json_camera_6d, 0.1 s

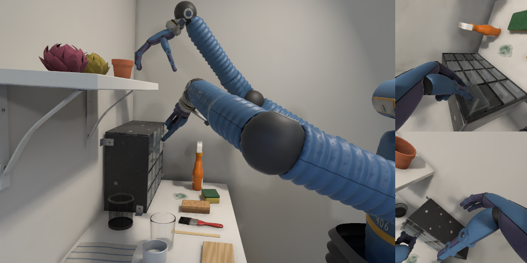R -158 -247 1105, -6 99 14, -100 -6 1, 116, tips 15 -27 139, 23 111 142, 6 111 142, -11 111 137. L -122 21 1078, -65 75 12, -2 14 -99, 7, tips 16 -25 144, 15 -58 143, 6 -35 78, -9 -31 70. Camera 1315, 6 -99 -14
{"right": {"position": [-0.158, -0.247, 1.105], "rotation": [-0.018, 0.140, -0.990, -0.998, -0.060, 0.010], "gripper": 0.116, "thumb": [0.015, -0.027, 0.139], "index": [0.023, 0.111, 0.142], "middle": [0.006, 0.111, 0.142], "ring": [-0.011, 0.111, 0.137]}, "left": {"position": [-0.122, 0.021, 1.078], "rotation": [0.762, 0.643, 0.073, -0.019, 0.135, -0.991], "gripper": 0.007, "thumb": [0.016, -0.025, 0.144], "index": [0.015, -0.058, 0.143], "middle": [0.006, -0.035, 0.078], "ring": [-0.009, -0.031, 0.070]}}

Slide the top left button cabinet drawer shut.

{"right": {"position": [-0.158, -0.247, 1.104], "rotation": [-0.018, 0.141, -0.990, -0.998, -0.061, 0.009], "gripper": 0.116, "thumb": [0.015, -0.027, 0.139], "index": [0.023, 0.111, 0.142], "middle": [0.006, 0.111, 0.142], "ring": [-0.011, 0.111, 0.137]}, "left": {"position": [-0.153, 0.019, 1.078], "rotation": [0.728, 0.681, 0.080, -0.019, 0.137, -0.990], "gripper": 0.005, "thumb": [0.015, -0.025, 0.144], "index": [0.015, -0.058, 0.143], "middle": [0.006, -0.035, 0.080], "ring": [-0.009, -0.031, 0.070]}}
